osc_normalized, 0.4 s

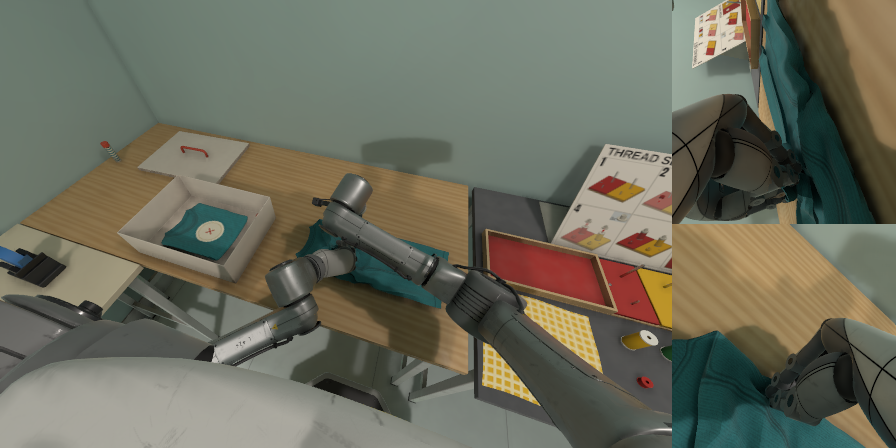R 590 137 19, -20 -2 -98, 97 9 -20, 0, tips 18 47 134, 26 53 135, 6 52 134, -11 51 131. L 486 133 43, 74 26 -62, -34 94 0, 0, tips 18 -46 135, 26 -54 136, 7 -56 137, -11 -51 131. Base. Head 18 52. Camera 125 24 655, 58 19 -79, 31 -95 0

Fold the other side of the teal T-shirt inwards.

[0.000, 0.000, 0.000, 0.000, 0.000, 0.000, 1.00, 0.000, 0.000, 0.000, 0.000, 0.000, 0.000, 0.000, 0.000, 0.000, 0.000, 0.000, 0.000, -0.050, 0.008, -0.005, 0.019, -0.033, -0.001, 1.00, -0.002, 0.014, 0.003, 0.000, 0.000, 0.000, -0.001, -0.008, 0.006, 0.000, 0.000, 0.000, 0.000, 0.000, 0.000, 0.000, 0.000]
